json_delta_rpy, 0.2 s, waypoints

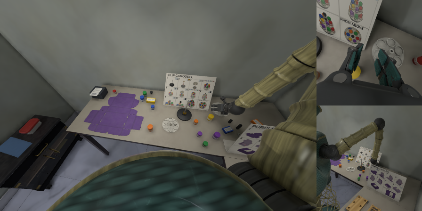R 578 -591 106, 63 -14 -77, -23 -97 -1, 44. Base. Camera 126 -16 781, 64 -12 -76, -19 -98 0

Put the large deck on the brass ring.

{"arm": {"position": {"x": 22.8, "y": -48.6, "z": 2.2}, "rotation": {"roll": -0.1, "pitch": -0.2, "yaw": 0.2}}, "base": {"forward": 0.1, "left": 0.0, "turn_left": 0.0}}
